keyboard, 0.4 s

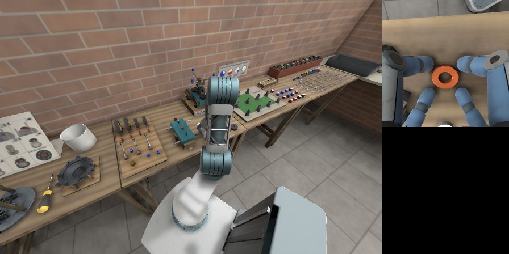R 116 691 587, 0 100 0, -93 0 36, 53, tips 0 -36 157, 36 0 157, 0 36 157, -36 0 157. Base. Head -54 46. Camera 1558, 0 72 69, 100 0 0

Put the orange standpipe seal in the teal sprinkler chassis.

> r3 x21 thumb 0 12 0 index -11 0 -1 middle 0 -12 -1 ring 12 0 -1
